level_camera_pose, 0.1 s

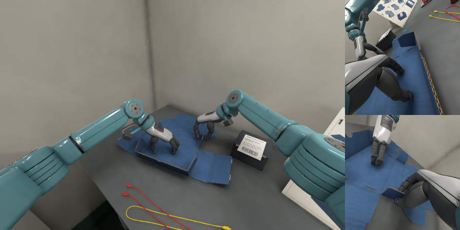R 134 403 477, -6 100 -8, -77 0 63, 22, tips 15 29 125, 21 67 125, 4 65 125. L -36 427 411, 1 100 2, -100 1 2, 61, tips 13 -10 123, 19 -86 125, 4 -85 125. Base. Head 8 31. Camera 1244, 0 52 86, 100 0 0
R534601369494600492423500563022t500500500i500500500m500500500 L491607353501600502400501502061t500500500i500500500m500500500 B500500500 E500500

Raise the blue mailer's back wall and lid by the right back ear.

R533601370494599492423501563014t500505500i500496500m500496500 L490613352500600500400500503061t503501501i502502500
